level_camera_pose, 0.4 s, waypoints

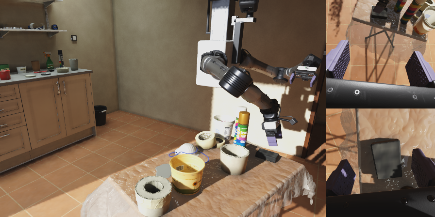R 563 491 1006, 24 95 -19, -62 0 -78, 94. L 791 245 1251, -57 60 -55, -70 -2 71, 94. Base. Camera 1308, 0 31 95, 100 0 0
R641623502524595481438500422094 L698561563443560445430498571094 B500500500

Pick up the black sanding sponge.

R636639503520597483436500423094
